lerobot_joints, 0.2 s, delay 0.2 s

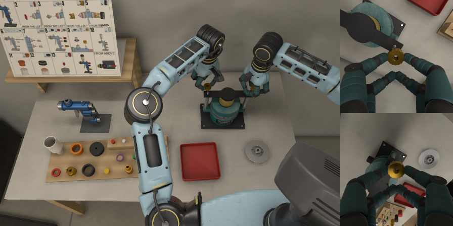R joints 100 16 -91 71 98 -95 -156, 537 -52 232, 0 0 -100, -86 -51 0, 22, tips 19 -19 130, 19 19 131, -19 6 126, -19 -5 126. L joints 110 19 -108 65 -69 88 161, 570 115 236, 0 0 -100, -48 88 0, 23, tips 18 18 130, 19 -21 130, -19 -7 127, -19 4 127. Torso joints 646. Base. Camera -10 200 1032, 49 5 -87, 2 -100 -4
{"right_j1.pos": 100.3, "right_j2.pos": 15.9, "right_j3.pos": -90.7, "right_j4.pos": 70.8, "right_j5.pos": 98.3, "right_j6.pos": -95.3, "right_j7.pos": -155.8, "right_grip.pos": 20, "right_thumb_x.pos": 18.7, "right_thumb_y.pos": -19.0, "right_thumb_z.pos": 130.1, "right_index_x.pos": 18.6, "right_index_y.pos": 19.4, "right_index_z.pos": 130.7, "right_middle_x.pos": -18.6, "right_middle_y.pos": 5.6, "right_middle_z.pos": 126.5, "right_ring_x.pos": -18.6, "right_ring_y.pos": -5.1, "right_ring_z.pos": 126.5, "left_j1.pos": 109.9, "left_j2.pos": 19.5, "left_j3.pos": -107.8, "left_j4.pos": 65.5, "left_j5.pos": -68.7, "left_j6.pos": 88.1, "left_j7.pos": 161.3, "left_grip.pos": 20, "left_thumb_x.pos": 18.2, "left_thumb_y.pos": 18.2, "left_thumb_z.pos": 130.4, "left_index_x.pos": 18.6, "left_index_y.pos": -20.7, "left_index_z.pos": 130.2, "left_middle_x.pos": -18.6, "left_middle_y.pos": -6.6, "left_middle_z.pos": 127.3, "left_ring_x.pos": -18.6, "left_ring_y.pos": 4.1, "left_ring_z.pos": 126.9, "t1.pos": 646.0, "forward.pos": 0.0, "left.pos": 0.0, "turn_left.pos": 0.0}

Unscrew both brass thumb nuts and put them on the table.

{"right_j1.pos": 96.9, "right_j2.pos": 39.2, "right_j3.pos": -96.3, "right_j4.pos": 94.3, "right_j5.pos": 94.9, "right_j6.pos": -87.4, "right_j7.pos": -105.4, "right_grip.pos": 6, "right_thumb_x.pos": 18.6, "right_thumb_y.pos": -0.2, "right_thumb_z.pos": 122.5, "right_index_x.pos": 18.6, "right_index_y.pos": -10.5, "right_index_z.pos": 116.7, "right_middle_x.pos": -18.6, "right_middle_y.pos": -9.1, "right_middle_z.pos": 118.4, "right_ring_x.pos": -18.6, "right_ring_y.pos": 10.2, "right_ring_z.pos": 118.5, "left_j1.pos": 104.7, "left_j2.pos": 30.1, "left_j3.pos": -111.8, "left_j4.pos": 70.2, "left_j5.pos": -73.1, "left_j6.pos": 81.0, "left_j7.pos": 156.0, "left_grip.pos": 7, "left_thumb_x.pos": 18.4, "left_thumb_y.pos": -1.2, "left_thumb_z.pos": 122.5, "left_index_x.pos": 18.6, "left_index_y.pos": 7.0, "left_index_z.pos": 117.4, "left_middle_x.pos": -18.6, "left_middle_y.pos": 9.7, "left_middle_z.pos": 117.8, "left_ring_x.pos": -18.6, "left_ring_y.pos": -12.1, "left_ring_z.pos": 117.1, "t1.pos": 645.3, "forward.pos": 0.0, "left.pos": 0.0, "turn_left.pos": 0.0}
